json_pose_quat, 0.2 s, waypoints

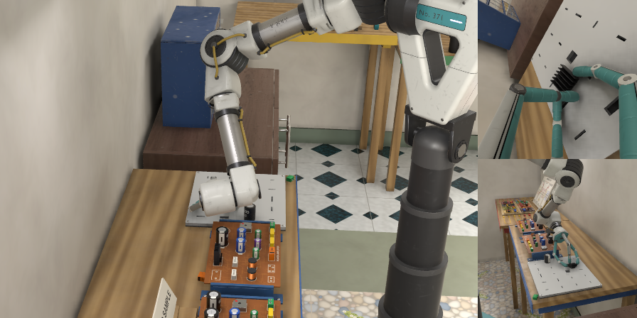R 246 -503 26, -55 -68 -48, 30 37 -88, 51, tips 0 30 179, 29 17 200, -29 16 200. Base. Camera 1398 826 1033, -61 -65 -45, -74 67 2
{"arm": {"position": [0.246, -0.503, 0.026], "rotation": [0.171, -0.288, -0.810, 0.481], "gripper": 0.051, "thumb": [0.000, 0.030, 0.179], "index": [0.029, 0.017, 0.200], "middle": [-0.029, 0.016, 0.200]}, "base": [0.000, 0.000, 0.000]}

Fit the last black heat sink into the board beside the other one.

{"arm": {"position": [0.246, -0.503, 0.042], "middle": [-0.028, 0.017, 0.200]}, "base": [0.000, -0.001, 0.000]}
